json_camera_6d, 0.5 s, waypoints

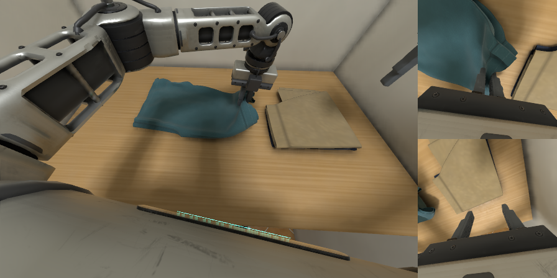R 421 -122 294, 0 54 84, 98 18 -11, 63. L 114 -124 466, -8 53 84, 99 13 1, 10. Base. Head 12 57. Camera 412, 0 -54 -84
{"right": {"position": [0.421, -0.122, 0.294], "rotation": [0.213, -0.823, 0.527, 0.977, 0.180, -0.114], "gripper": 0.063}, "left": {"position": [0.114, -0.124, 0.466], "rotation": [0.109, -0.837, 0.536, 0.991, 0.134, 0.008], "gripper": 0.010}, "base": [0.000, 0.000, 0.000], "head": [0.203, 0.998]}

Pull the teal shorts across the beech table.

{"right": {"position": [0.421, -0.122, 0.294], "rotation": [0.213, -0.823, 0.526, 0.977, 0.179, -0.114], "gripper": 0.063}, "left": {"position": [0.041, -0.169, 0.402], "rotation": [0.052, -0.839, 0.542, 0.999, 0.048, -0.021], "gripper": 0.006}, "base": [0.000, 0.000, 0.000], "head": [0.204, 0.998]}
